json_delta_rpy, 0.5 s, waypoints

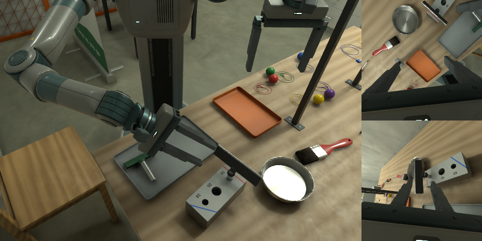R 690 165 152, 10 83 -54, 30 -54 -78, 52. L 531 350 321, 0 0 -100, 0 -100 0, 128. Camera 1106 98 721, -69 1 -73, 0 100 1

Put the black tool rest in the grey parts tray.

{"right": {"position": {"x": 0.6, "y": 17.4, "z": -13.7}, "rotation": {"roll": 10.7, "pitch": -3.1, "yaw": 1.7}}, "left": {"position": {"x": -0.2, "y": -0.2, "z": 0.3}, "rotation": {"roll": 0.1, "pitch": -0.1, "yaw": 0.0}}}
